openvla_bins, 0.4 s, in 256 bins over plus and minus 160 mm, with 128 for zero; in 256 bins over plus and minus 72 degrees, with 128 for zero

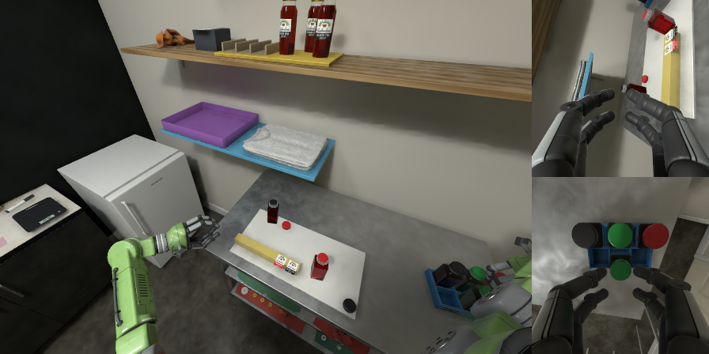R 724 331 592, 1 76 65, 96 17 -21, 36, tips 18 -26 147, 18 26 146, -18 26 146, -18 -26 146. L -184 182 692, 85 -15 51, -5 94 35, 15, tips 19 16 147, 18 -15 147, -18 -15 147, -18 15 146. Base. Camera 827, 0 -76 -65

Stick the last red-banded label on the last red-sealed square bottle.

128 129 126 128 128 128 72 128 128 128 128 128 128 128 128 128 128 128 128 128 129 125 128 128 128 30 128 128 128 128 128 128 128 128 128 128 128 128 151 134 128
